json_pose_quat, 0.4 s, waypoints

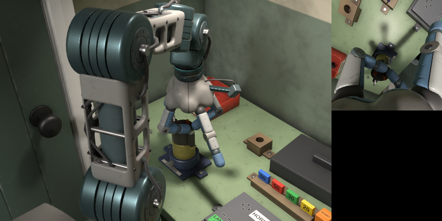R 481 98 106, 0 0 -100, -98 20 0, 4, tips 0 -11 128, 124 0 139, 0 12 128, -124 0 138. Camera -18 -542 767, 45 67 -59, 80 -60 -7
{"arm": {"position": [0.481, 0.098, 0.106], "rotation": [0.000, 0.632, -0.775, 0.001], "gripper": 0.004, "thumb": [0.000, -0.011, 0.128], "index": [0.124, 0.000, 0.139], "middle": [0.000, 0.012, 0.128], "ring": [-0.124, 0.000, 0.138]}}

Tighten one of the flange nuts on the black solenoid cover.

{"arm": {"position": [0.481, 0.098, 0.105], "rotation": [0.000, 0.381, -0.925, 0.001], "gripper": 0.000, "thumb": [0.000, -0.009, 0.126], "index": [0.115, 0.000, 0.145], "middle": [0.000, 0.009, 0.125], "ring": [-0.117, 0.000, 0.145]}}
